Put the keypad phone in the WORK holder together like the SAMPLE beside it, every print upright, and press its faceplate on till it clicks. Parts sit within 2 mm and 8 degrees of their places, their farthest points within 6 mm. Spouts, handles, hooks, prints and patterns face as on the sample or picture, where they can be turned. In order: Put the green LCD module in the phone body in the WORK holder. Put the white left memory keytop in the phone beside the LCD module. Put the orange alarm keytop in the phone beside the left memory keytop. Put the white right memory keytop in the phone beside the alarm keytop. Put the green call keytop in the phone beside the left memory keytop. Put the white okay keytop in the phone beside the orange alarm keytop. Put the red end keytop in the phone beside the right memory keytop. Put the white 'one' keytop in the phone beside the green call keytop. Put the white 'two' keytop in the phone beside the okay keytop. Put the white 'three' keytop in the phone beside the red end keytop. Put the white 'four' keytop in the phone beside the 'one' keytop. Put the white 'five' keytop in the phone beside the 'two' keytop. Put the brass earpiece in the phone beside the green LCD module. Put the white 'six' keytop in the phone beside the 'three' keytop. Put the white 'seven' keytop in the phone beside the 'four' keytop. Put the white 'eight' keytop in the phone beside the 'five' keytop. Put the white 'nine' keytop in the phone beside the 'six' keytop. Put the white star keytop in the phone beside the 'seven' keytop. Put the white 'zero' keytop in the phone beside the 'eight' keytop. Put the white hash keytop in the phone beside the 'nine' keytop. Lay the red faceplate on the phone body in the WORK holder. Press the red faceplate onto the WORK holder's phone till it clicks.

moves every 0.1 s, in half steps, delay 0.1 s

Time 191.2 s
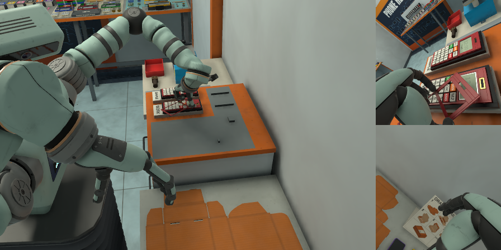C537 R478590330500600500600500502081t513490603i518589604m503590605e406591296 L491674515504600503564500423033t513491592i513428593m506462554e451599531

L506506538502570499500
L504514532500560500500
L502516522500544500500
L501510512502524499500
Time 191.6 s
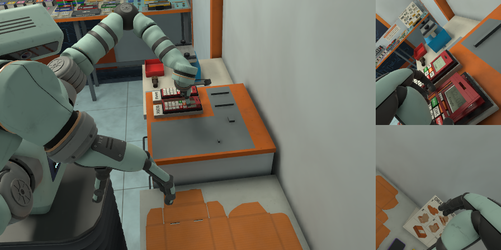C537 R478590330500600500600500502081t513490603i518589604m503590605e406591296 L493676522505600501519500402033t513491592i513428593m506462554e444597536

L500504506500510500500
L499500502499502498500
hold
hold
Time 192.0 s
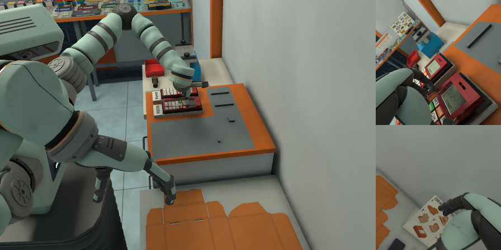C537 R478590330500600500600500502081t513490603i518589604m503590605e406591296 L493678523506600501512500401033t513491592i513428593m506462554e442597538

L498498501
L498500499501500498500
L498502499502500493500
L496502499502498491500
L496502499502498491500
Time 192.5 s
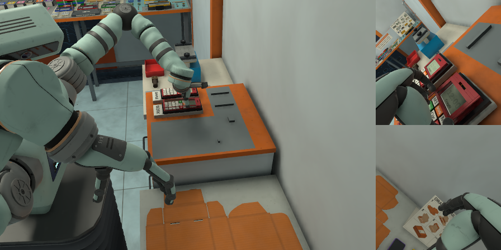C537 R478590330500600500600500502081t513490603i518589604m503590605e406591296 L493678523508600502512501401033t513491592i513428593m506462554e442597538

hold
hold
hold
L498498499504502499500
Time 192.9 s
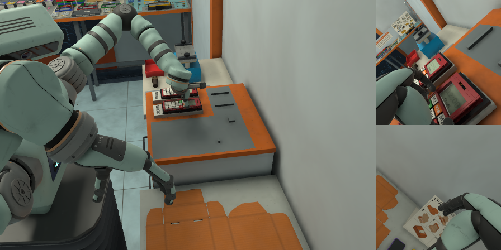C537 R478590330500600500600500502081t513490603i518589604m503590605e406591296 L493679523512599503513501401033t513491592i513428593m506462554e442598538

L498498499506502498500
L499498498504500501500
L498500501504500501500
L498500501502500499500
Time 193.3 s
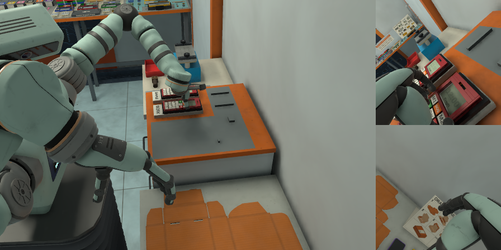C537 R478590330500600500600500502081t513490603i518589604m503590605e406591296 L493679522512599506512504401033t513491592i513428593m506462554e443598537

L498500501
hold
L497498503498500499500
L497498503496500499500
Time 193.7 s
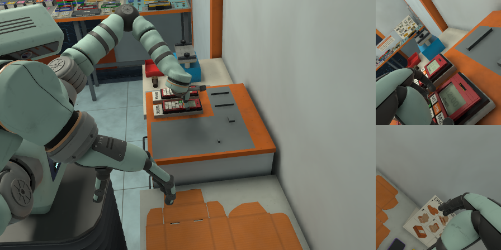C537 R478590330500600500600500502081t513490603i518589604m503590605e406591296 L493680523512599507512505401033t513491592i513428593m506462554e444598537

L498498501496500499500
L498498501496500499500
hold
L498498501
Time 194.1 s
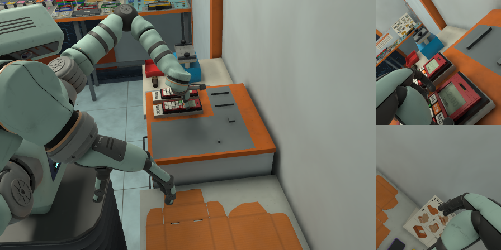C537 R478590330500600500600500502081t513490603i518589604m503590605e406591296 L493680523513599504512502401033t514491592i513428593m506462554e442598538

hold
L498498501
hold
Lt499497500i500505499
Lt500499500i500502500
L498496501t500501501i500499501
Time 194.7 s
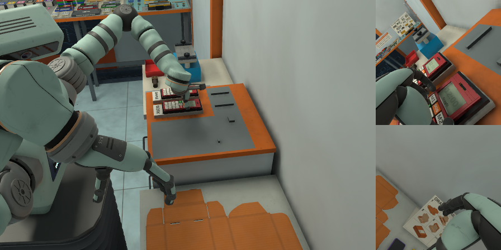C537 R478590330500600500600500502081t513490603i518589604m503590605e406591296 L493680523513599503512502401033t513491592i513428593m506462554e442598538

L498494501i500498502
L498492501t500502502
L498492501i500500501m500501503
L498492501m500500505
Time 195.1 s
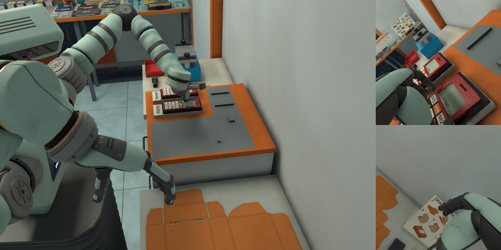C537 R478590330500600500600500502081t513490603i518589604m503590605e406591296 L493679523513599503512502401035t513492593i513426595m506462554e442598538

hold
Lm500500505
Lm500501504
hold
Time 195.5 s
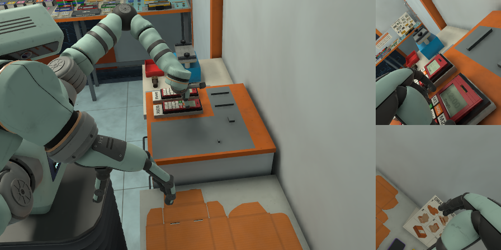C537 R478590330500600500600500502081t513490603i518589604m503590605e406591296 L493678523513599503512502401036t513493594i513427595m506463559e442598538

Lt500499498i500503497
Lt500496496i500505496
Li500505497
Lt499497499i500502500
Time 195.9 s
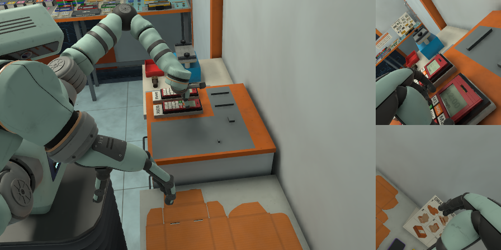C537 R478590330500600500600500502081t513490603i518589604m503590605e406591296 L493679523513599503512502401031t513491592i513431592m506464562e442598538

Lt500487498i502513497m500500499
Lt500495499i501505499m499500500
Lt500501500i500499500m500500501
L499500502497500503500m500500501
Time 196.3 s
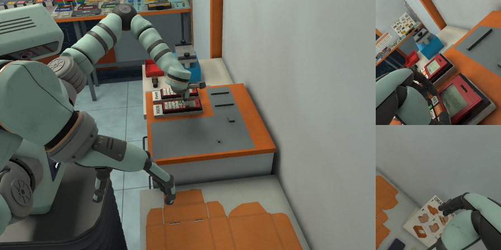C537 R478590330500600500600500502081t513490603i518589604m503590605e406591296 L493679523513599503512502401018t513483590i514439590m505464561e442598538

L499502502
L499504502499500502500
L498504501
L498504501
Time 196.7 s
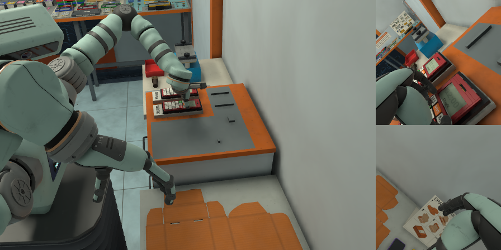C537 R478590330500600500600500502081t513490603i518589604m503590605e406591296 L493680523510599502512501401026t513488591i513434591m505464562e442598539

L498504501
L498508501
L498512501
L497516503
